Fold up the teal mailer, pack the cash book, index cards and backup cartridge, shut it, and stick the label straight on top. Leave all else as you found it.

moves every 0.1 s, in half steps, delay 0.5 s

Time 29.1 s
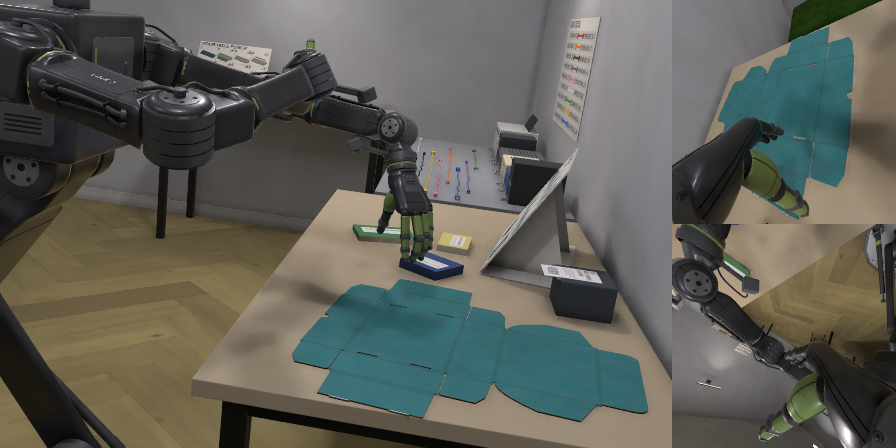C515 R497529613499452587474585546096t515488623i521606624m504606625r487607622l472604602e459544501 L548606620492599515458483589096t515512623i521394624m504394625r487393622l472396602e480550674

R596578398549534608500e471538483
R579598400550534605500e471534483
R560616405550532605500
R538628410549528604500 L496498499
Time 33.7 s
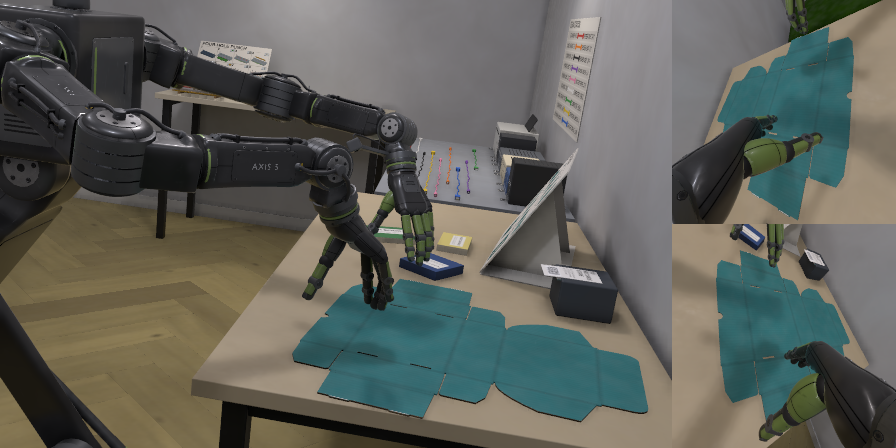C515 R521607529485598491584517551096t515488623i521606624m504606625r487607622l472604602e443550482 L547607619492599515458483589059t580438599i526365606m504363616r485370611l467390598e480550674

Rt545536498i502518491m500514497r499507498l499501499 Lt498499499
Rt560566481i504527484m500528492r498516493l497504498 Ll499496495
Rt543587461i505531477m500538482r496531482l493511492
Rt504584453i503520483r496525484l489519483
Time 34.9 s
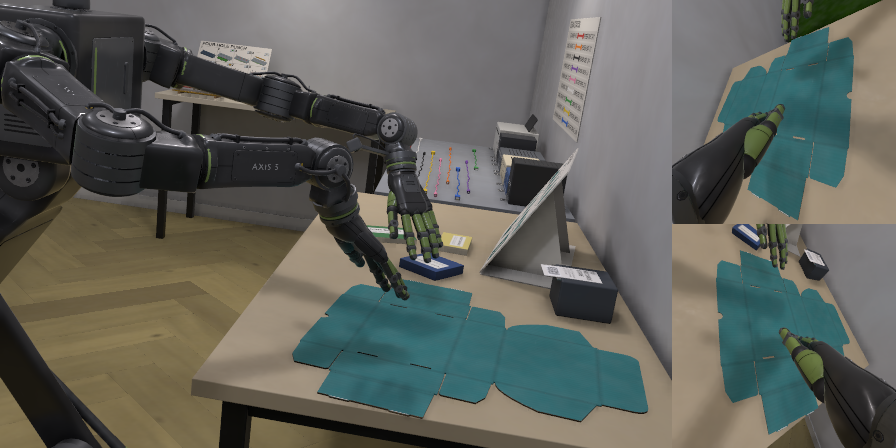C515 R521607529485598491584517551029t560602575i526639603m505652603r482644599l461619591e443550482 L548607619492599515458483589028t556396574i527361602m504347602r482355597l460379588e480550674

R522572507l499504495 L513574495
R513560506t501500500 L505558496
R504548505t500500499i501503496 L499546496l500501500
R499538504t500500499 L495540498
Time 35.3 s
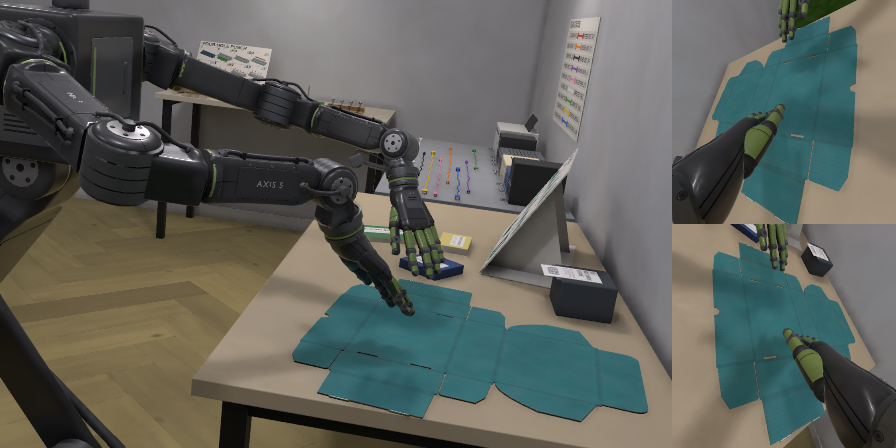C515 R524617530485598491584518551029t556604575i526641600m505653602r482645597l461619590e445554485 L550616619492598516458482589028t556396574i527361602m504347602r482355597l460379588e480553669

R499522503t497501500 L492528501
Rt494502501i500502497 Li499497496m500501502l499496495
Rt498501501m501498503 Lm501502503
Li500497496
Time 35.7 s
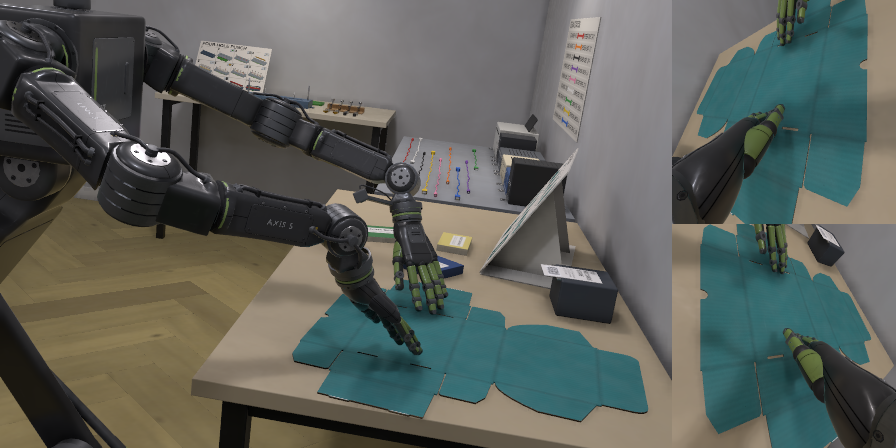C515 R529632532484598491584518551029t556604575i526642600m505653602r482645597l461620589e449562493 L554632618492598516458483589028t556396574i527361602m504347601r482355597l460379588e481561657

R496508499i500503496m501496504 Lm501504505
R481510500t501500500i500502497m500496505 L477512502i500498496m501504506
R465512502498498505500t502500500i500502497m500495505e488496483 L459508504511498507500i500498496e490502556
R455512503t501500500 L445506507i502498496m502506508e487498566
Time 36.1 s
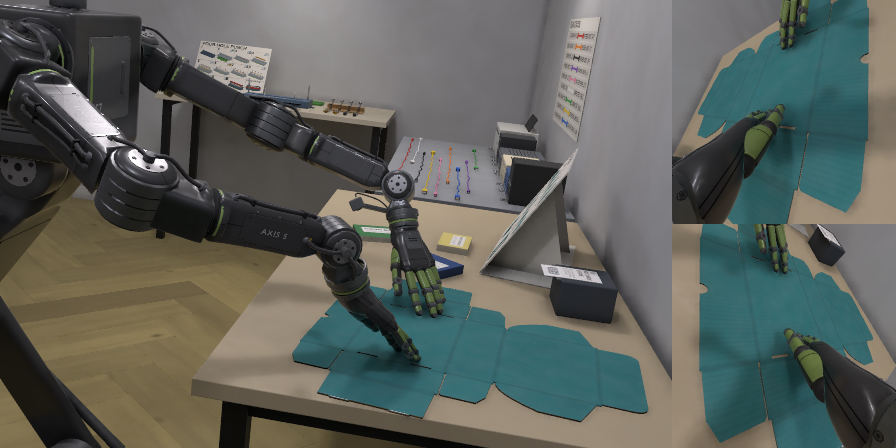C515 R529635532487599491584516551029t553605575i527642599m504655599r482645597l461620589e449564495 L554634618495599512457487589031t556396574i526358599m504343597r482355597l461381590e480563653

R446512504498496507500t501500500i501502498m503494508 L439506509508500506500i503499497m503510512r501501502e485498560
R432512507496494508500t499500500i502502497m503492510 L426506511508498506500i503498495m504511513e478500565
R418512508496494508500t499500500m503491511 L406506516508498506500i502498495m504511513e470494576
R410512508497494510500t497501500i502501498m504490512 L396508518506498506500i501497494m505511512r500499499e466490578
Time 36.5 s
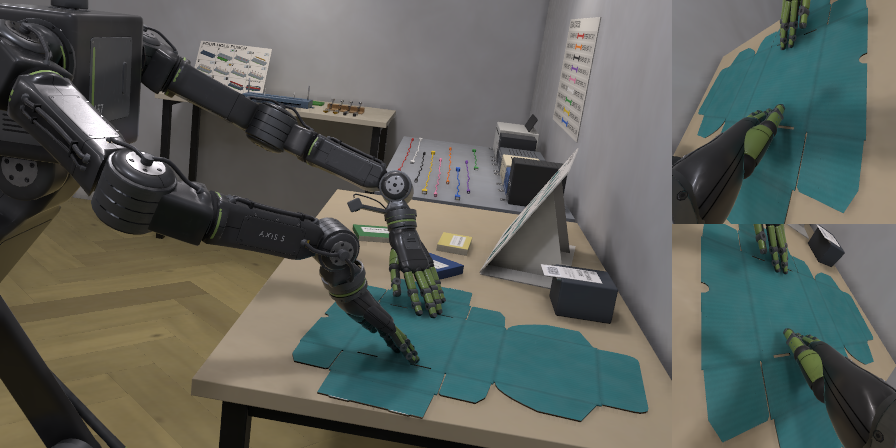C515 R527636532488599492585515551031t555604575i526642598m503658596r482645597l461620588e448565494 L552635618495599512456487589033t556396574i525356597m502341595r482354596l460379588e480564657

R407512507497494510500t495502500i501501497m504489512r500499501 L393508516506498506500i500498496m505511513r500499499
R407512507495494510500t498501500i501501496m503489513r500499501 L393508516506496506500i500498498m505511512
R406512505495494510500t502500500i501502496m503488513 L393508516m505512512r500499499
R406512505495494510500i501503494m503488513 L394508518505498507500m505512512
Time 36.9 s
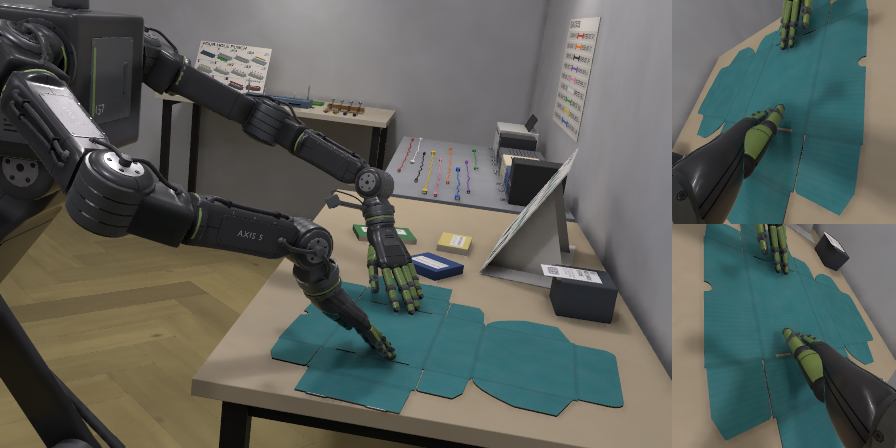C515 R517637534489599492583513554032t557603574i526644597m503658596r482646597l461620588e442564487 L540635619495599513454486588032t556396574i527356597m502343597r483355598l460379588e475563674

R407512507495494510500i499500500m503486514r500499501 L394508518505496507500i499500500m505511511
R407512507495494510500t501500500i499498503 L394510518506496506500i499501502
R407512507495494510500i499498504m503486514 L393508516506496506500m504511511
R406512505495494510500m503487513r500499501 L393508516507496508500i500501501e466492531
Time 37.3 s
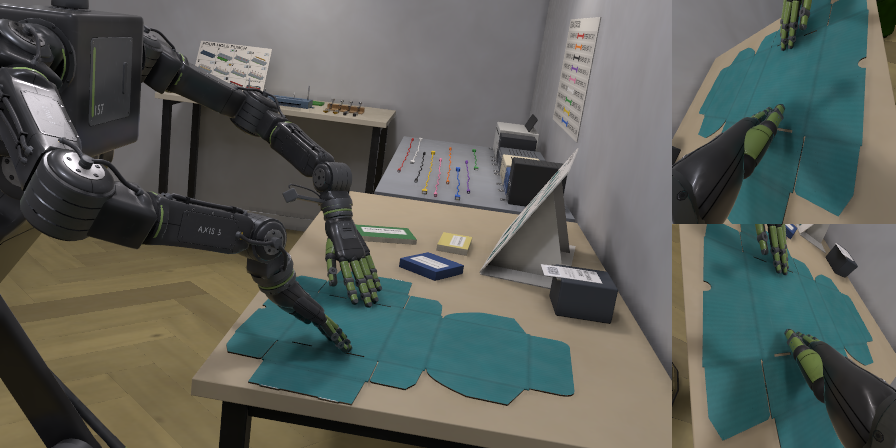C515 R499636536490599492581513557031t553605575i527644597m504657597r482645597l461621588e431564478 L518634622494599513451486586032t556396574i527355595m503345600r483354597l460379588e467561691

R411512506t498501500m503487513r500500501 L396508518507496508500l500501500
R436512504t500500499m502487514 L426508513m503511511
R468512499494498513500t499500500m502486514r500501500 L467508508m502511511
Rt501500500m502486515r500499501 L489508504i500499498l499496495
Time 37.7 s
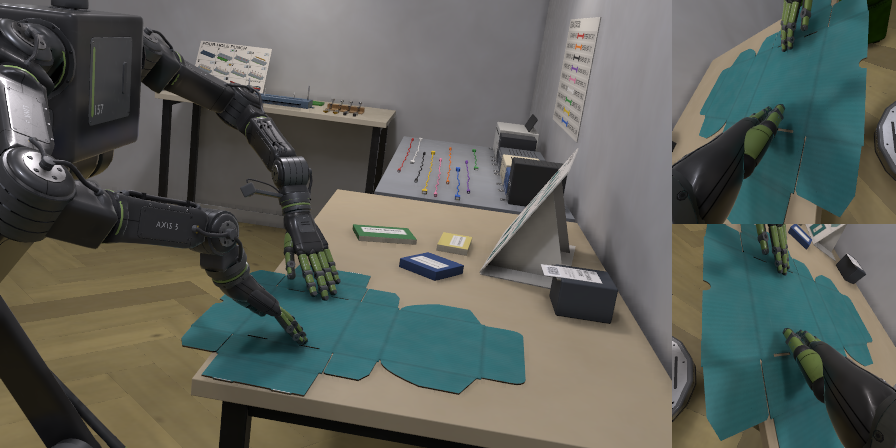C515 R482636538491599491579512560031t556604574i527644596m504656598r482644598l461621588e421564472 L497635625494599512448487584031t556396574i527355595m505346601r483353596l460379588e457560702

R492512496495498510500t499500500r501498502 L493508505506500506500
Rt499500500m503485516r501496504 Lm501511511
Rm503483517r500501497
R489512498r500502496 L492506503
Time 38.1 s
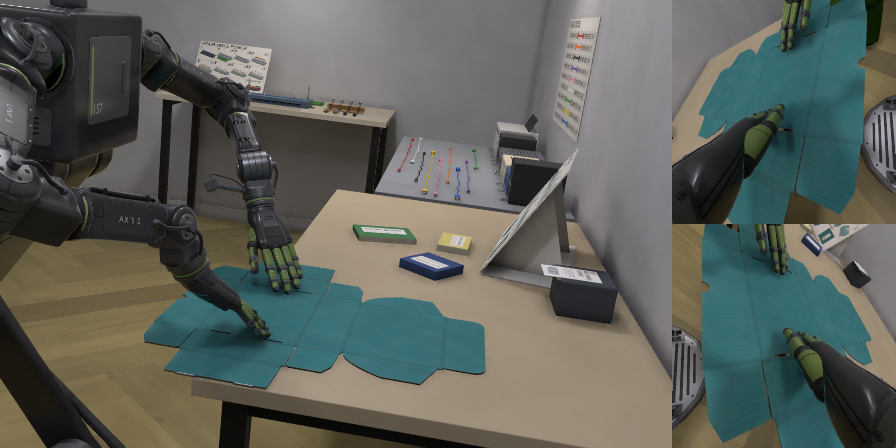C515 R468636540491599491578512562031t556604574i527644597m504656598r482645598l461621588e413563469 L481635627493599512446486583030t556396574i527357598m506346601r483353596l461381590e449559709

R494494502r500503495 L499488496m501512512
R505472509r500503495e532488506 L506464487
R507462508m502485513r500503496 L506456487m500509508
R503464501m500489508r500500499 L499460492m499499499
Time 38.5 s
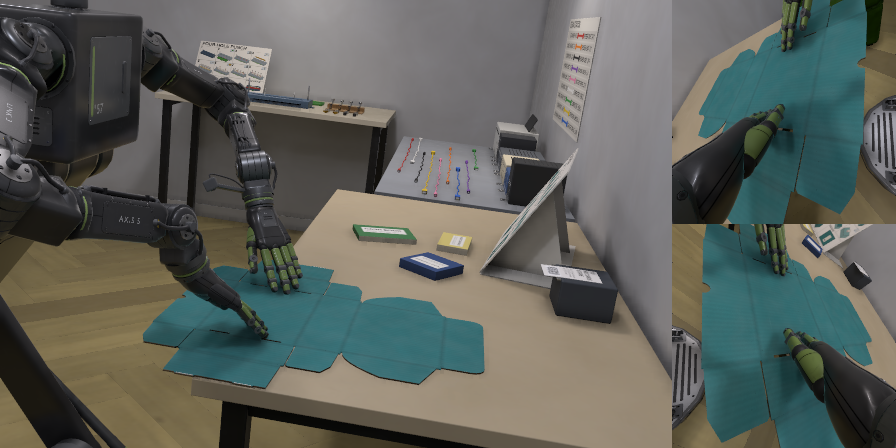C515 R468636540492599492577512562030t555604574i527644597m504655600r483642601l460621588e412563468 L481635627493599512446486583029t556396574i526359600m506346601r483353596l460379588e448559709

R521480476504496499500m499503497 L464484494492504496500m498492493
R547502445511492490500m498511491r499500500 L426512488481508490500m499491491
R562514429517492483500m498513489r499504495 L403526483476512487500m499493492
R565516426519492481500m498510491l500499500 L400528480474512486500
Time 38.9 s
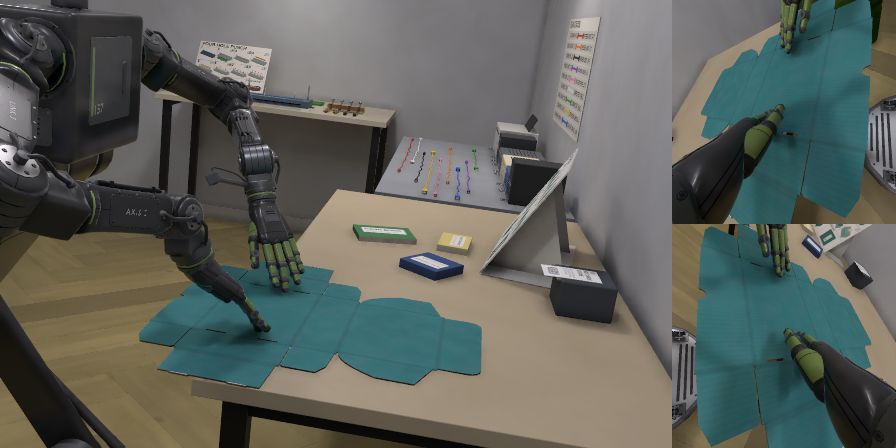C515 R469632541489599491577515562024t555604574i527644597m507643613r483643600l460621588e415562469 L482630625492599514446484583024t556396574i526359600m506357612r483353596l460379588e450558708

R566514428517490481500m499506493r500504495 L407528482474510486500
R565514431517490483500 L414530486476510487500
R565514432517492483500l499504495 L433536490484508491500
R565514431517492481500t501500500m500501499e500548517 L459546493492504494500
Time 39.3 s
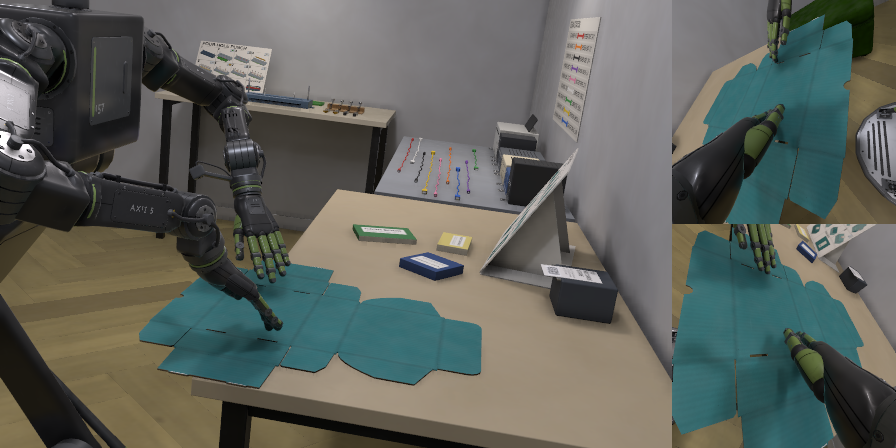C515 R476630534493600495575509566026t555604574i527644597m506645611r483640603l460621588e414558467 L472629622496600506449493586027t556396574i526359600m505350605r483353596l460379588e446558711

R565516432516490479500 L482550496495502498500e488528491
R566518434516488479500 L492550501
R564520446517490481500 L496540501i501498497m500501502
R549526472514492486500 L497522503i501497497m501501502
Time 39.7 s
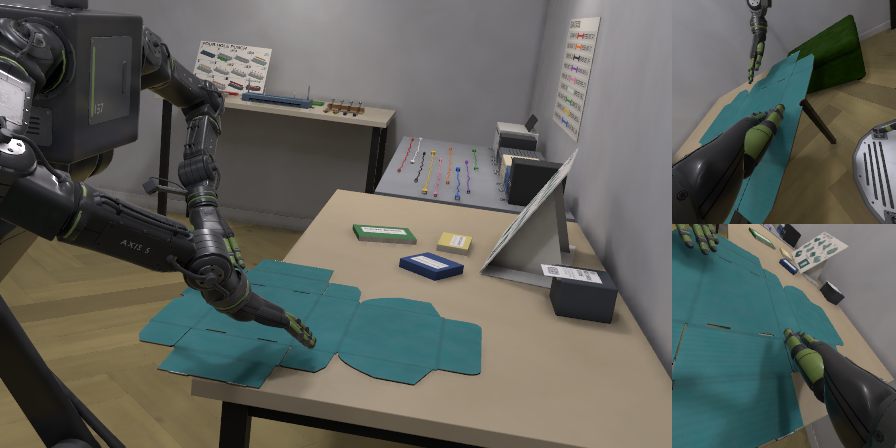C515 R491634518505600508570491571029t555604574i527644597m504653602r483642602l461618591e412556466 L453636618506599488456514589029t556396574i526359600m504347602r483353596l460379588e433562715

R541528490509492488500 Lr500501502
R538528493509492488500 Lr499500500l500501500
R535522509507492491500 Li500498497r499501501
R534512541503492497500 Li500499499m500502502
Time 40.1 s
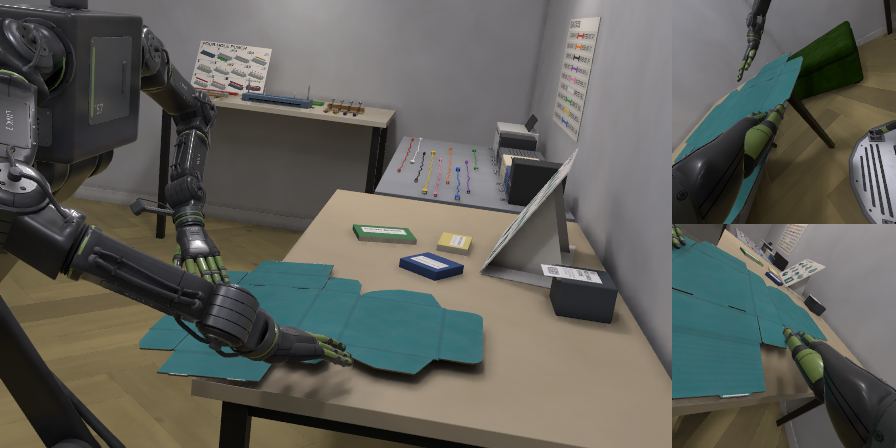C515 R506638504517596522562472573030t556604574i527644597m504653602r483642602l460621588e415567472 L449646617508598484458518589029t556396574i526359600m504346600r483353596l460379588e429568714

R534502566500494500500 L500500500i500501500l499496495
R533498575498494501500 Lr500501500
R533496575497494499500 Lm499501502r500501501
R532498573499496498500 Lr500502502
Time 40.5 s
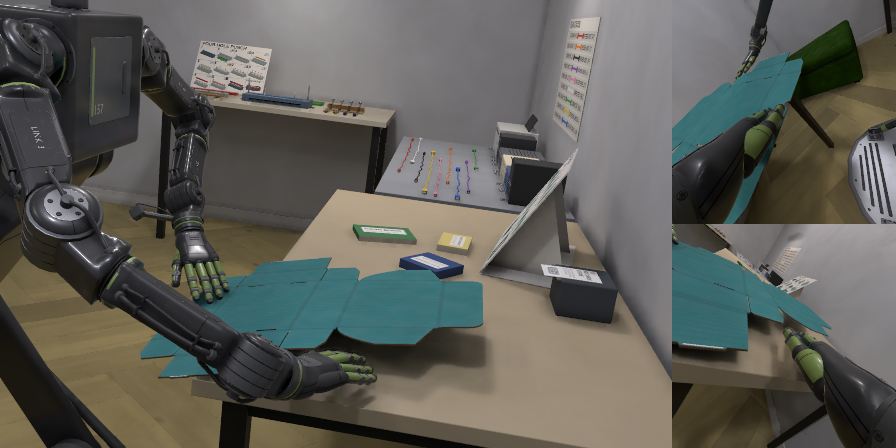C515 R515644502523592532555460574030t556604574i527644597m504653602r483642602l460621588e428576484 L449648617508598484458518589031t556396574i527356597m505346601r482353595l461380589e428570713

R528498562500496500500 Lm499502502r500503503
R516496533 Lm499500500r500502502l500498497
Lm499500500
R497498499 Lm500501501r500501502
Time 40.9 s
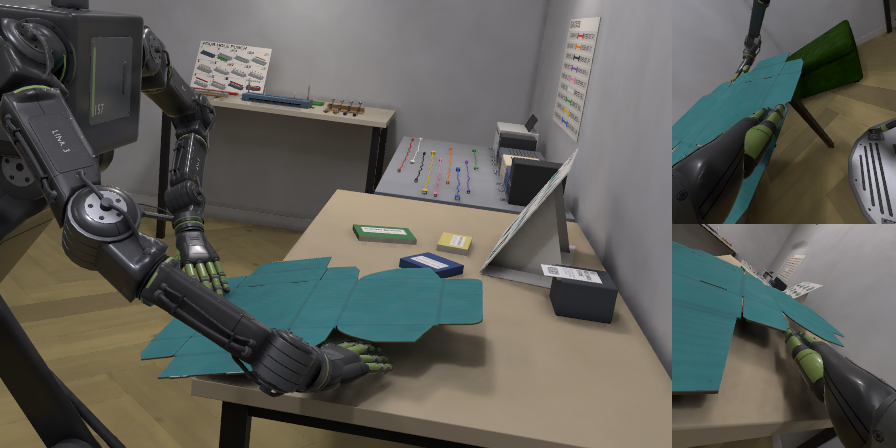C515 R522645517522591534550459576030t556604574i527644597m504653602r483642602l460621588e437578494 L449648617508598484458518589030t556396574i527357597m505346601r482354596l460380588e428570713

Lm500501500
Lm500499499r500501501
Lm500499499
R499498498
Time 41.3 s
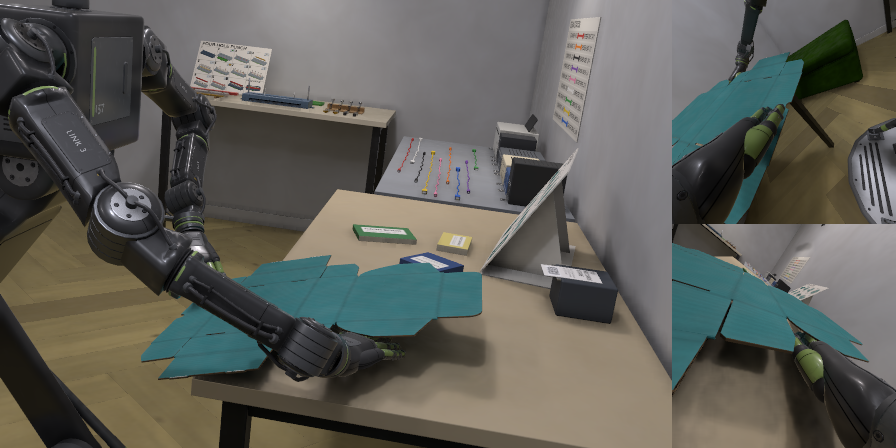C515 R527645527521591535548460578030t556604574i527644597m504653602r483642602l460621588e443578501 L449648617508598484458517589030t556396574i527357597m504347602r483356597l460379588e428570713

hold
hold
hold
L520458495497500499500r499501501
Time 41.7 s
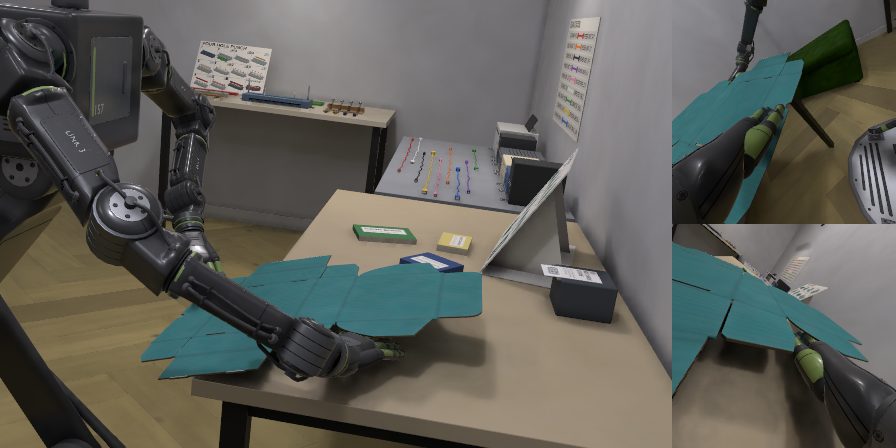C515 R527645527521591535548459578030t556604574i527644597m504653602r483642602l460621588e443578501 L449648617508598484458517589030t556396574i527357597m504346602r483356598l461379588e428570713

L544424487495498498500
L566440470495490498500r500499499
L582474456495482498500
L590488447497478497500
L590498447497476497500
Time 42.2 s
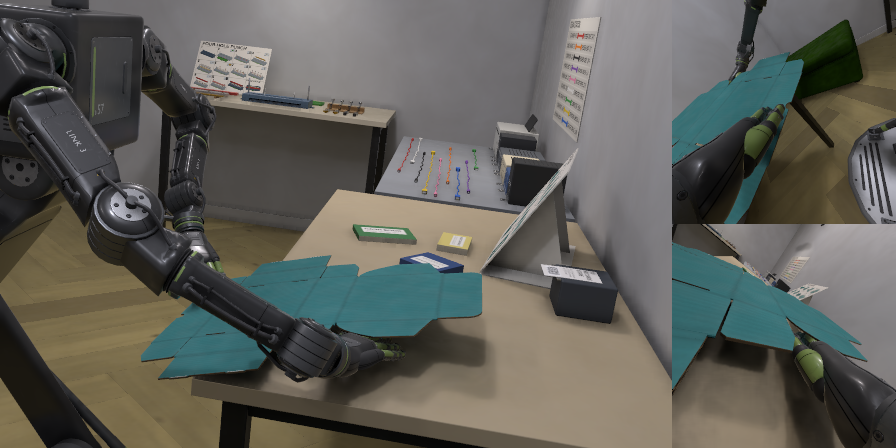C515 R527645527521591535548459578030t556604574i527644597m504653602r483642602l460621588e443578501 L449648617508598484458517589030t556396574i527357597m504346602r483356598l461379588e428570713

L572520458497480499500
R499496503499498498500 L549540472497486499500e515540459
R504490524495492493500e510492503 L520552491e498532475
R511484549492484488500i500500499 L498554505e485526488
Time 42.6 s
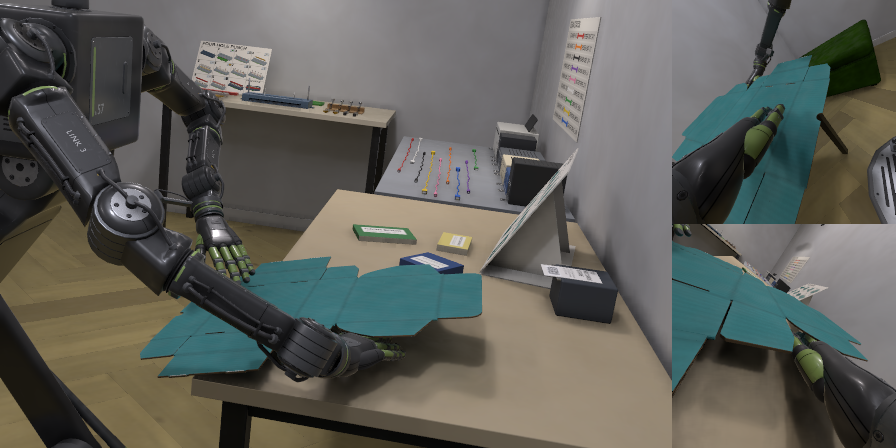C515 R527645527521591535548459578030t556604574i527644597m504653602r483642602l460621588e443578501 L463637611510598481452521585030t556396574i527357597m504346602r482356598l461379588e435569711

R513482561491480486500 L491540510i500501501m500502503e489516493
R513480561493480486500 Li500501502m501505506r500502503
R508486540495486491500 L492514503506500504500i501501502m502506507l499499498
R503496520i500500501 Li501502503m502507508r501503504l499499497
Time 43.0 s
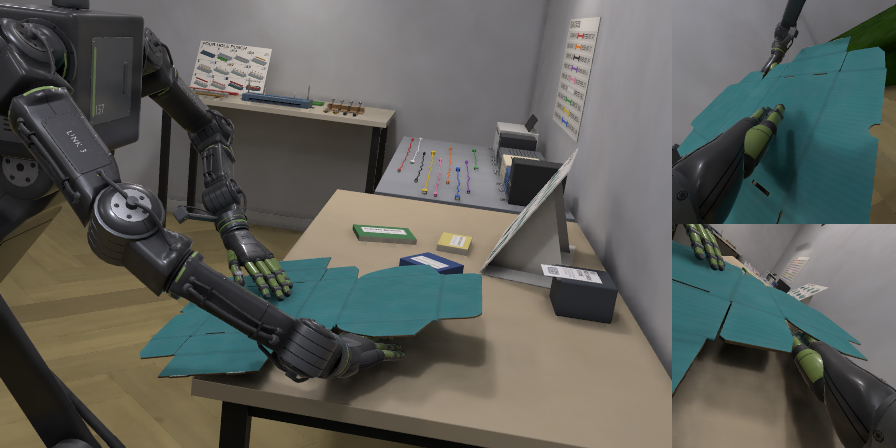C515 R527646527521591535548459578030t556604574i527644597m504653602r483642602l460621588e443578501 L480641602514597481441524577030t556396574i527357597m504346601r483355597l461379588e442579701

Ri500500501 Li500503505r501504505
Rt503500499 Li500504506m503507508l500498497
R498496505497502497500 Li500505506r502505506l500498496
R488498496497506499500t503499499 L496514499507508508500m503507508l500498496
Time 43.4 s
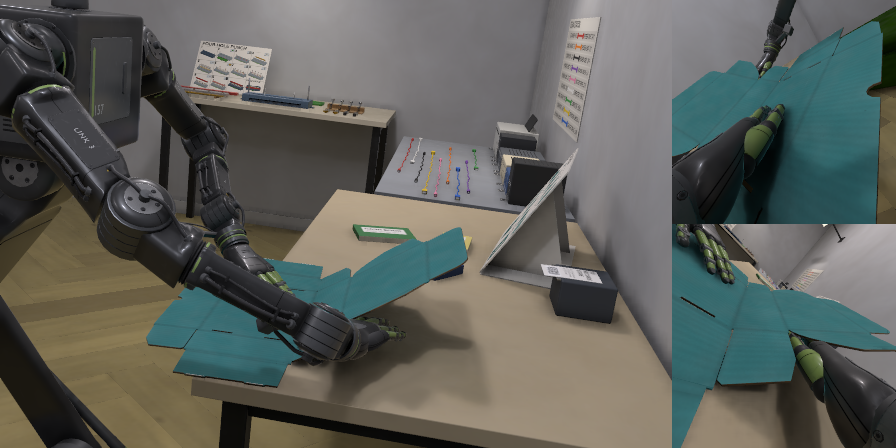C515 R531643537525591533534460585029t554604575i527643596m504653602r483642602l460621588e447576504 L480647602517596478440528575033t556396574i526354593m503342597r481352594l461378587e438582700

R479498482497512499500t503499499 L497514499509514507500i500507508m503507508r502505506l500498496
R472498474497512499500 L499516496509514507500i501504504m503507508r502505506l500501500
R474498473498512501500 L500518494509512507500i500508508m503507508
R484500484t502500500 L499518496i500503503m503507508
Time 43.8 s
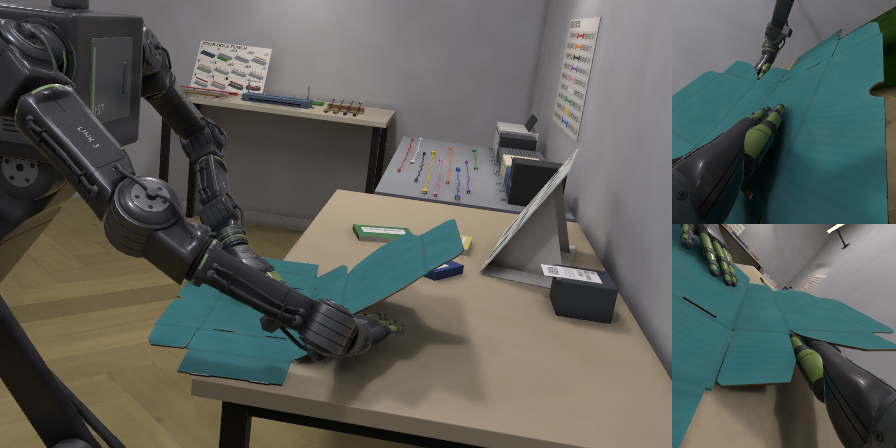C515 R531642539525591533531460586029t554604575i527644597m504653602r483642602l460621588e448576506 L480647602518596478440528575033t556396574i527354594m503343597r482353595l460378587e437583700

R492500496499502498500 Li499503502l499497496
Li499502501m502507507r500503503
Li499502500
R497496503500498500500t498501500l500499500 Lr499503502
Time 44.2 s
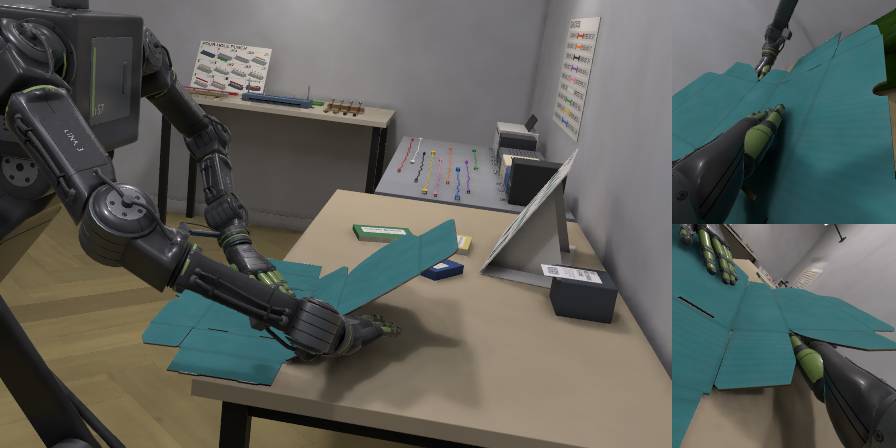C515 R528642535528591530537461584029t555604574i527644597m504653602r483642602l460621588e440578498 L481646601517596476446530579030t556396574i527357597m504346600r483355597l461378587e440581700

R496498525497486503500t497501500 Li498502500m502507508
R494498549494474508500 Li498503502
R491496565491468512500t501500500l499504495 L495516504512502509500i498500499
R488494563491468512500t504498500 L495516504r499503503
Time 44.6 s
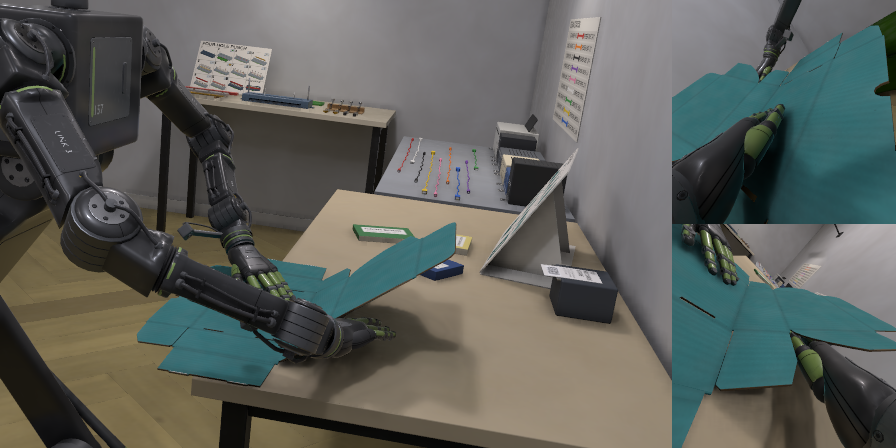C515 R526642533529591529540461583030t557604574i527644597m504653602r483642602l460621588e437579495 L482646601517595475448530580030t556396574i528358598m505346602r484356599l461380589e441580700

R483484555489468510500t504498500 Li498502503m501509510
R477472544486470509500 Li499503504r499503504
R463464539486472509500t505499499e512470487 Lm501510511r499502503
R448464533486476507500t505500498 Li500503504r499502504
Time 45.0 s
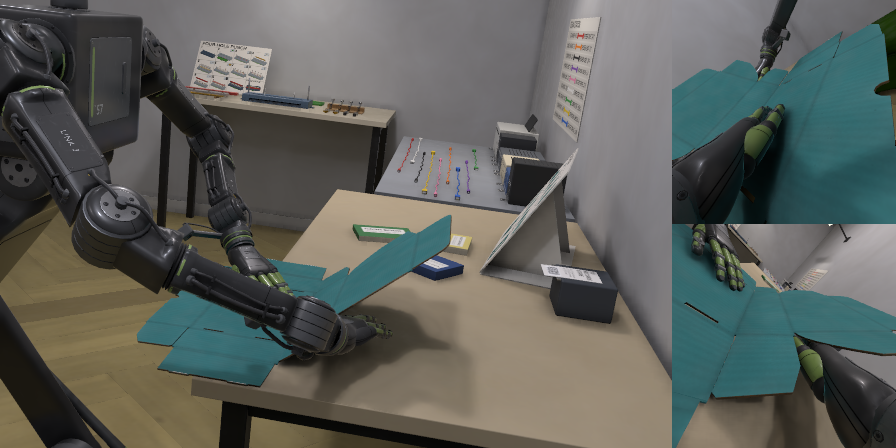C515 R525642538523592531533463587028t553605574i527644597m504653602r483642601l461618591e442578498 L482646600517595475448530580031t556396574i527357595m505345600r483355597l460379588e441580700

R432480524492484496500t507499497 Li500501501m501511511r499504505
R422502519499494485500t509498497 Li500501502
R428522513502500480500t510497497 Li500502503r499506506
R446528509501500478500 Lm500511512r499504505
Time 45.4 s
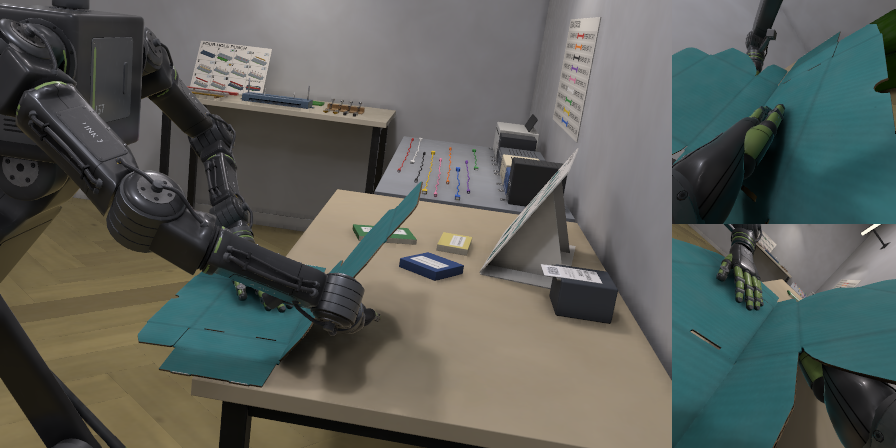C515 R522640549508596527514472595030t552604576i527644597m504653602r483642601l460620588e449574505 L482646601516596476449529581031t556396574i526356595m505345600r483355596l460379588e442580700

R470520504501500485500 Li500503504m500511512r499504504
R482514504t512495500 Li500504505m500512512
Rt516494501 Lm501511511r500504504
hold
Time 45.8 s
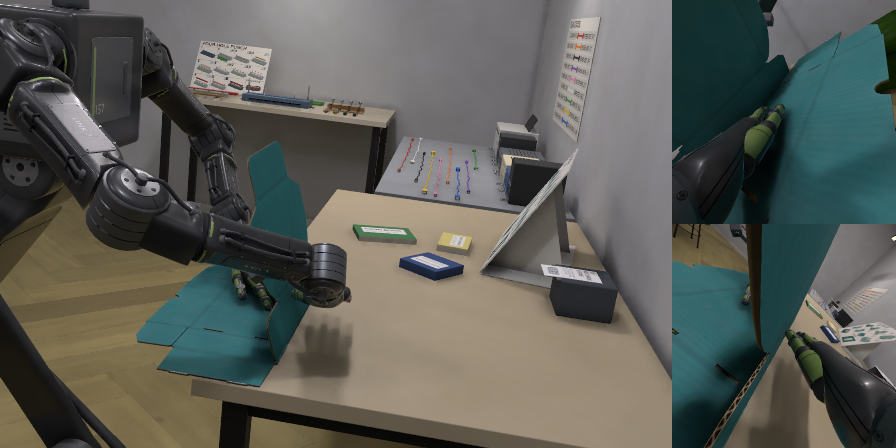C515 R510636555508597521504478598028t551605575i527644597m504653602r483642601l460621588e443572494 L482646601516596475449529581031t556396574i526356595m505345600r482355597l460379588e442580700

Rt518493502 Lm500511510r500502502
R489510504t519493502 Li501502503
Rt519492502 Li501502502m500510510r500502501
Rt519492503 Lm500510510r500502501
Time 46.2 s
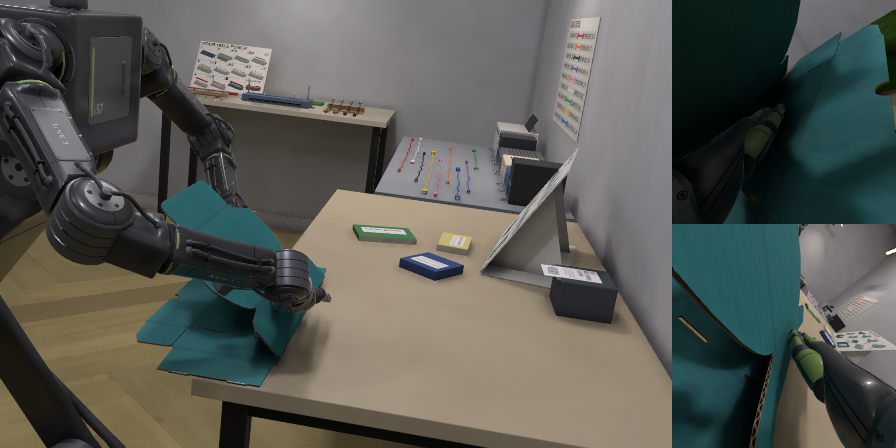C515 R504638555517596523503476597026t546607572i527644597m504653602r483642601l460621588e436575489 L482646600517595475449530581030t556396574i526357597m505346602r482356599l460379588e442580700

Li500506506r500502500
Rt519491503l500502497 Li500501501r500501499
Rt519490503 Lr500500498
Rt520490503 Li501501500r500501499
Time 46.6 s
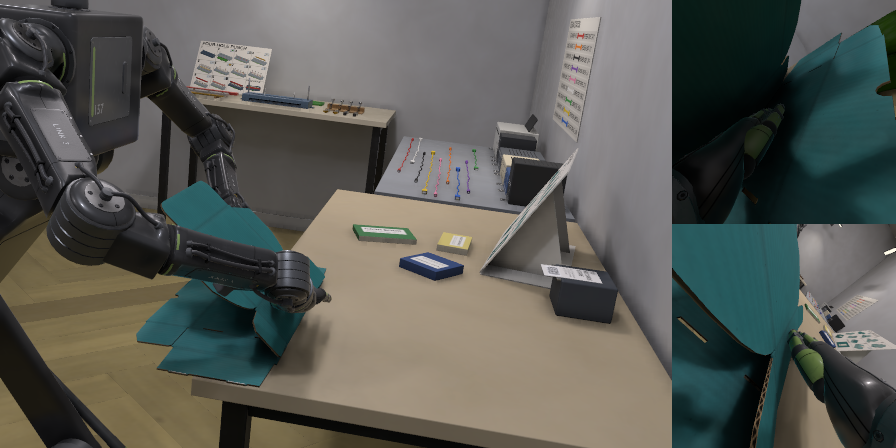C515 R504639556517596524504475597027t548607572i527644597m504653602r483642601l460621588e436575489 L482646600517595475449530581029t556396574i526357598m505347602r482357600l460379588e442580700

Rt521490503 Li501501500m499509510r500499497l500501500
Rt522489503 Li501501500r500498497
Li501501500m499510510r500496496
Li500502500r500498500l499496495
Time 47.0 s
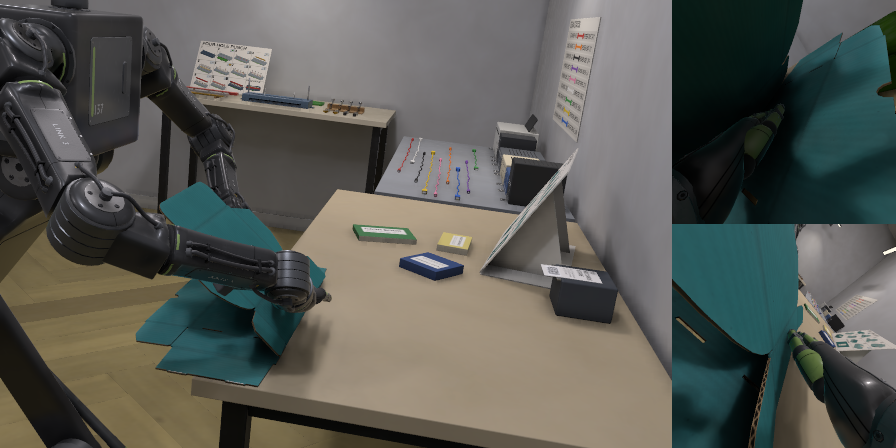C515 R504638556517596524504475597027t549607573i527644597m504653602r483642601l460621588e436575489 L482646600517595475449530581029t556396574i527358599m505347603r482357599l460379588e442580700

Rt522488501 Li500502499
Rt522488501 Li500504502r500502504l499496494
Li500502500m498512512
Rt519489501 Li500501500l500501500
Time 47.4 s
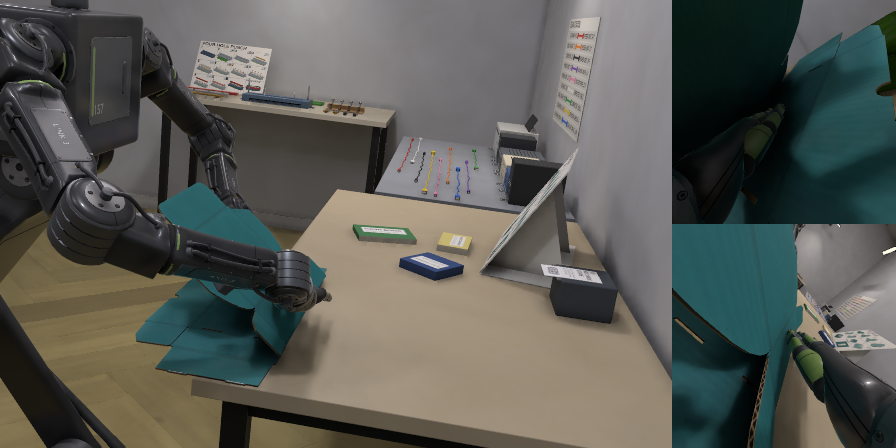C515 R504638556517596524504475597028t550606574i527644597m504653602r483642601l461621588e436575489 L482646600516595475449530581030t556396574i527357598m505346601r482356595l461381590e442580700

Rt519488501 Li499502501r500502502
Lm496513513
Rt520488502 Li499501502m496513513r500502502l499497496
Rt515491502 Li499501503m496513513r500502502
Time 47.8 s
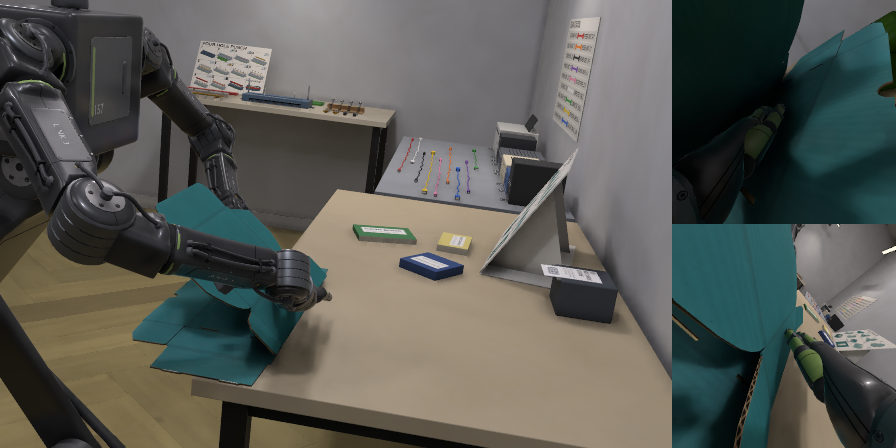C515 R504638556516596524504475597029t553605574i527644597m504653602r483642601l461621588e436575489 L481646600516596475449529581031t556396574i527357595m506345600r482353595l460379587e442580700

Rt516490502 Lr500502503l499496495
Rt521487502 Lm496514514
Rt521488502 Li500502503m496514514l500498497
Li500502504r501502502l501500500
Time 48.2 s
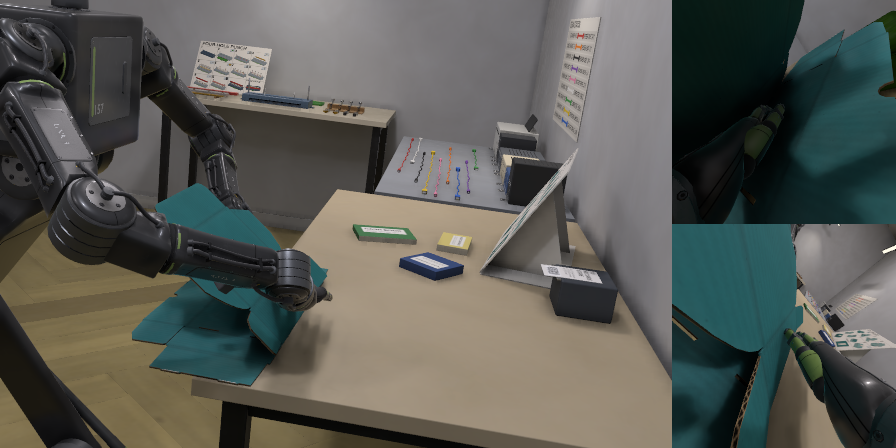C515 R505638556516596524505475597029t554605574i527644597m504653602r483642601l461621588e436575489 L481646600516596475450529581030t556396574i527358595m506345600r482354596l461380589e442580700

Rt521487502 Li500503504m495514514r501501501
Rt520488502 Li500502504m495515514r501501501
Rt519489502 Li500502502r501502502l500500499
Rt519489501
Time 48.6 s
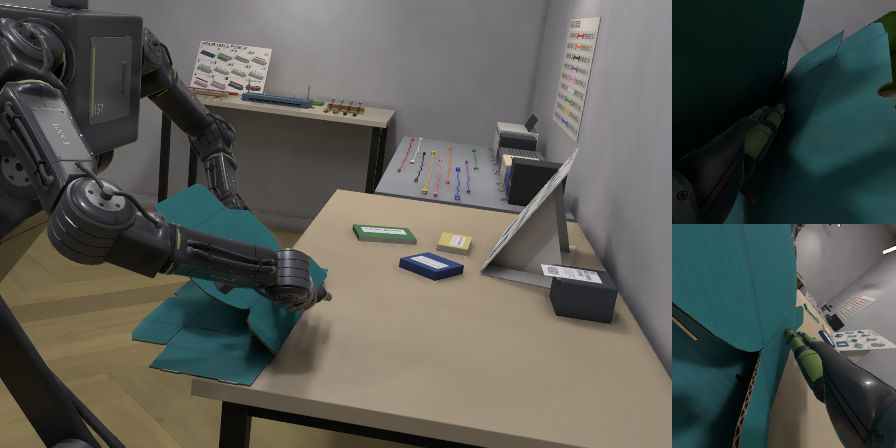C515 R504638556516596524504475597029t554605575i527644597m504653602r483642601l461621588e436575489 L481646600516596475450530581030t556396574i527357596m505346601r482354597l460378587e442580700

Rt520488501 Li500502502
Lm495514513r501502502l499496495
Rt521487501 Ll498495494
Ll498495493
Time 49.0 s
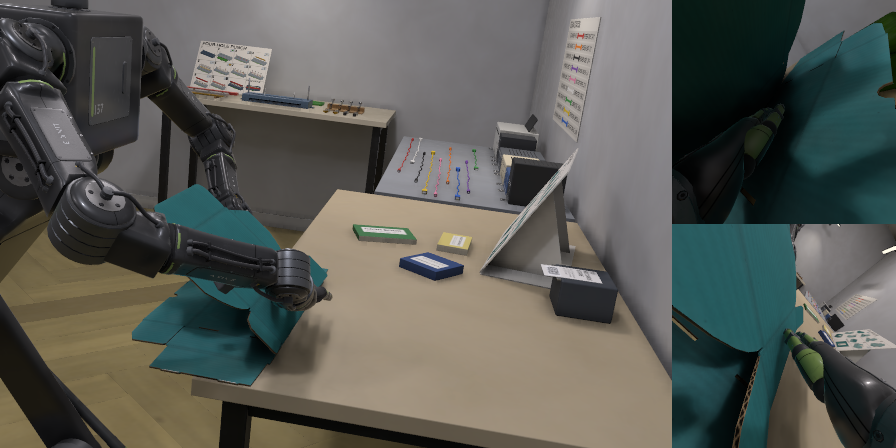C515 R505638556516596524505475597030t555604575i527644597m504653602r483642601l461621588e436575489 L481646600516595475450530581030t556396574i527356597m505346601r482355597l461380589e442580700

R490512497495494498500t522487501 Li501500500l499497496
R513496493494492506500t521487501l500499500 Li501500499l500500499
R538480489493490515500t522487501e555474536 Li501500499
R555480487495492515500e565472551 Li501500499l501500500
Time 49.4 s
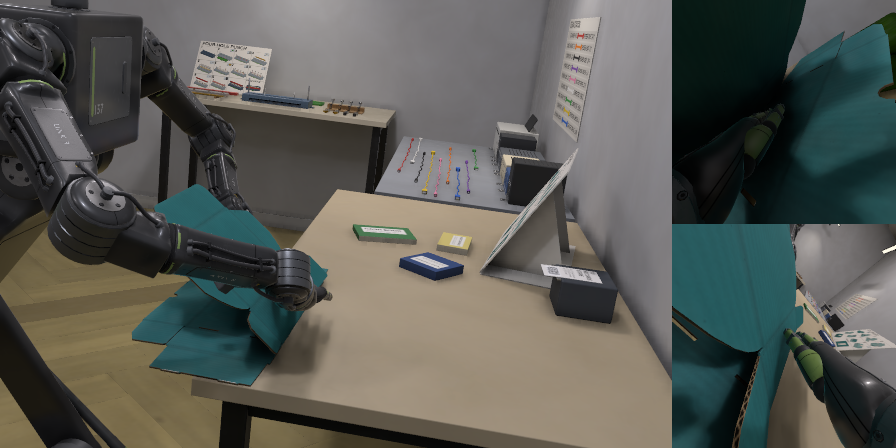C515 R505638556516596524505475597029t555604575i527644597m504653602r483642601l461621588e436575489 L481646600516595475450530581029t556396574i526357598m505347602r483356598l461381590e442580700

R559488488496496512500t508494500l499504495 Li501500499r500501502l500497496
R547498490498500507500t502499499 Li501500498m495513513
R536504487t498502499 Li501500497r500501501l499497496
R529508475498502501500t495504500 Li501499496r500501500
